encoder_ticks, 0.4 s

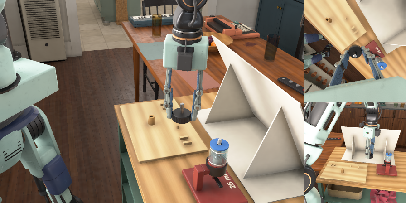R joints 0 33 27 98 -18 54 -77, 505 180 159, 0 0 -100, 93 37 0, 47. Torso joints 430. Base. Camera 770 -431 566, -43 75 -50, 87 50 1
2046,2424,2361,3160,1843,2661,1172,47,430,0,0,2048

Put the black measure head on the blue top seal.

2125,2489,2439,2982,1791,2804,771,41,430,0,0,2048
